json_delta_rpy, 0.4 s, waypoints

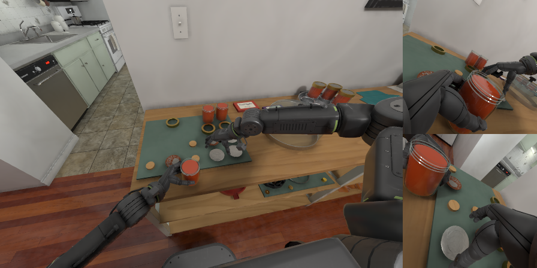R 474 -154 827, 0 0 -100, 59 81 0, 81, tips 13 -10 103, 20 89 104, 5 90 106, -8 34 56, -18 33 50. L 386 -22 826, 3 -96 -29, -100 -3 0, 64, tips 12 -2 105, 17 -79 107, 2 -79 105, -11 -78 102, -23 -78 90. Base. Head -11 45. Camera 133 -16 1281, 69 -13 -71, -19 -98 0

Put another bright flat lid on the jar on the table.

{"right": {"position": {"x": -0.5, "y": 0.6, "z": -0.5}, "rotation": {"roll": 0.2, "pitch": 0.0, "yaw": 0.1}, "thumb": {"thumb_x": -0.1, "thumb_y": 0.0, "thumb_z": 0.0}, "middle": {"middle_x": 0.0, "middle_y": 0.2, "middle_z": 0.0}, "little": {"little_x": 0.2, "little_y": 0.0, "little_z": 0.1}}, "left": {"position": {"x": -8.2, "y": -10.6, "z": -18.0}, "rotation": {"roll": 0.0, "pitch": 0.1, "yaw": -1.7}, "grip": 0.61, "thumb": {"thumb_x": 2.0, "thumb_y": -32.0, "thumb_z": -4.0}, "index": {"index_x": 0.0, "index_y": 10.0, "index_z": 2.0}, "middle": {"middle_x": 2.0, "middle_y": 14.0, "middle_z": -1.0}, "ring": {"ring_x": 1.2, "ring_y": 5.9, "ring_z": 0.1}, "little": {"little_x": -0.1, "little_y": -0.9, "little_z": -0.2}}, "base": {"forward": -0.1, "left": 0.7, "turn_left": 0.0}}
